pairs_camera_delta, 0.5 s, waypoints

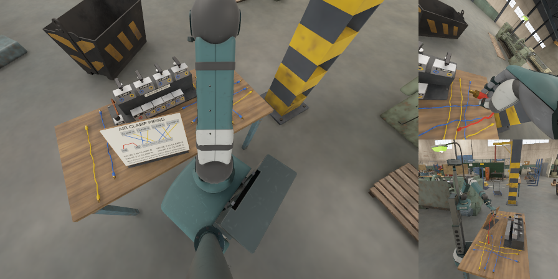R -13 -460 835, -4 39 92, 4 -92 39, 9, tips 15 32 124, 22 56 126, 5 57 125. Base. Head -51 63. Camera 1811, 0 -45 -89

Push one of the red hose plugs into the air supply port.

position x=+4 y=-10 z=-14 rotation rx=+0.0 ry=+0.2 rz=+0.4 grip=-9 thumb thumb_x=+3 thumb_y=+23 thumb_z=-8 index index_x=-2 index_y=-17 index_z=-7 middle middle_x=-1 middle_y=-7 middle_z=-4 | base forward=+0 left=+0 turn_left=+0.0 | head pan=+0.1 tilt=+0.0
